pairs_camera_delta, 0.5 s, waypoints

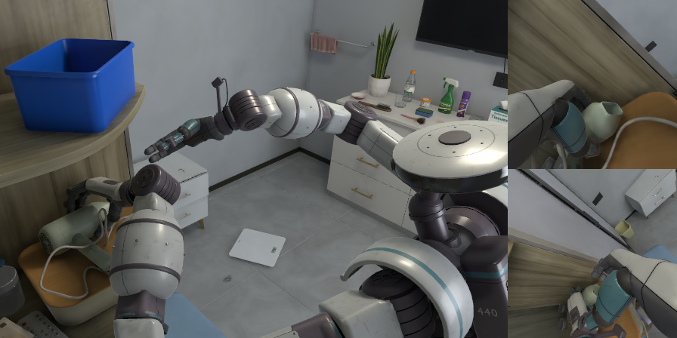R -245 -50 1083, -75 48 -46, -47 11 88, 90, tips 21 3 153, 30 113 155, 6 113 154. L -420 129 1074, -55 75 37, 75 64 -18, 70, tips 15 -14 153, 31 -103 155, 7 -105 155. Camera 781, 3 -87 -49

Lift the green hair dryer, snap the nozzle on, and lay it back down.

R: position x=+0 y=+0 z=+0 rotation rx=-0.1 ry=-0.1 rz=-0.1 grip=+1 thumb thumb_x=+0 thumb_y=-1 thumb_z=+1 index index_x=+0 index_y=+0 index_z=+0 middle middle_x=+0 middle_y=+0 middle_z=+0 | L: position x=+0 y=+0 z=+1 rotation rx=+0.1 ry=-0.1 rz=-0.1 grip=-15 thumb thumb_x=+7 thumb_y=-61 thumb_z=-20 index index_x=-2 index_y=+41 index_z=-10 middle middle_x=+0 middle_y=+26 middle_z=-7
